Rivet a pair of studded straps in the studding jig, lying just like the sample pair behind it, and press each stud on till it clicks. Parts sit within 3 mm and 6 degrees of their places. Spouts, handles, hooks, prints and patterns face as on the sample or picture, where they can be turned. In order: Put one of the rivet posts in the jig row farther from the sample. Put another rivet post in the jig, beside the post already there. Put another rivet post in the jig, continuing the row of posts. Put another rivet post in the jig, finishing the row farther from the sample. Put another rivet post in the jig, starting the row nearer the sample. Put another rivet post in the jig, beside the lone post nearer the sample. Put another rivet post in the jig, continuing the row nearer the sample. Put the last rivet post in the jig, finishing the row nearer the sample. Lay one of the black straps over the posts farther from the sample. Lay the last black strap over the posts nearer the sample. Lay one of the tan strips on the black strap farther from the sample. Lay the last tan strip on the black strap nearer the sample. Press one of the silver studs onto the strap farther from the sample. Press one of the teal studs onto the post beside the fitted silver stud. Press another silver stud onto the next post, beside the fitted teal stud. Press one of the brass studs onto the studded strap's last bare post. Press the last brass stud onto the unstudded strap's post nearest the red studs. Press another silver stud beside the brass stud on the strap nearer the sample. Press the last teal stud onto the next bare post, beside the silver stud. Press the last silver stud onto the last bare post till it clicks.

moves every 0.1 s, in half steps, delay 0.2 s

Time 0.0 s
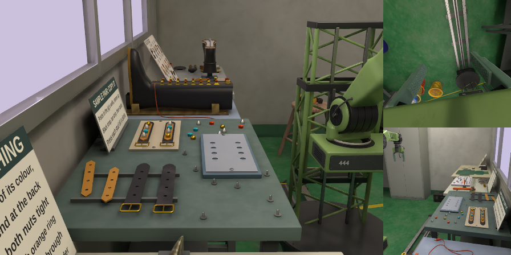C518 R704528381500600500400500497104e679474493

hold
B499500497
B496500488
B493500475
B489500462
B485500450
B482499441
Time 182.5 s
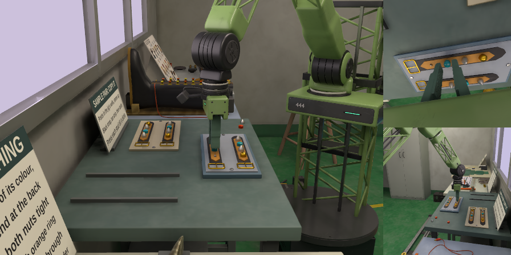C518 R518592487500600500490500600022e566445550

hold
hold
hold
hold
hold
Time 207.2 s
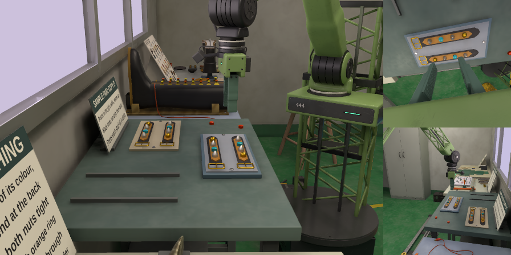C518 R529566493500600500490500600060e580428564

hold
hold
hold
hold
hold
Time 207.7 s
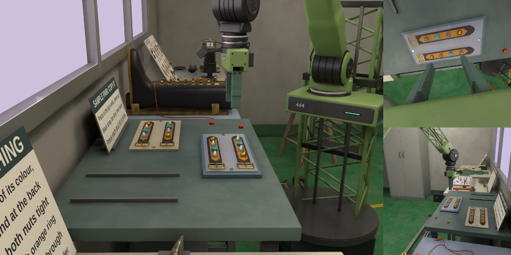C518 R530566494500600500490500600060e581427565

hold
hold
hold
hold
hold
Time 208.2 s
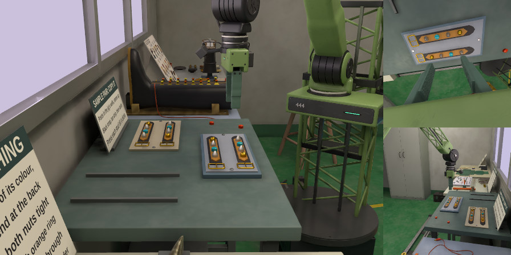C518 R530566494500600500490500600060e581427565

done
